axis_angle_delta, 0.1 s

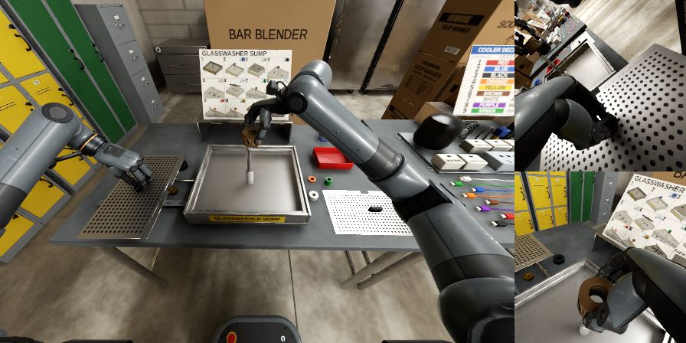R 591 16 260, -18 40 -90, 91 41 0, 50, tips 17 12 123, 26 78 124, 6 78 125, -13 42 57. L 490 377 141, 0 -2 -100, 3 100 -2, 8, tips 17 -35 124, 25 -59 125, 6 -59 124, -14 -43 56. Base. Head 0 45. Camera 132 2 554, 71 0 -71, 0 -100 0

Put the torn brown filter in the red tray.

right position: -0.4 -4.4 0.6; rotation: 0.00 0.00 1.00 3.0; gripper: 3.5; thumb: 0.2 2.4 -0.4; index: -0.1 -1.3 -0.2; middle: 0.0 -1.4 -0.3; ring: 0.0 -0.1 0.1
left position: 0.0 -0.1 0.2; rotation: 0.90 -0.44 0.01 0.1; gripper: 0.0; thumb: 0.5 -3.1 -1.3; index: -0.1 1.7 -0.7; middle: 0.0 1.4 -0.7; ring: 0.0 0.0 0.0
base: 0.0 0.0 0.0
head: 0.1 -0.1
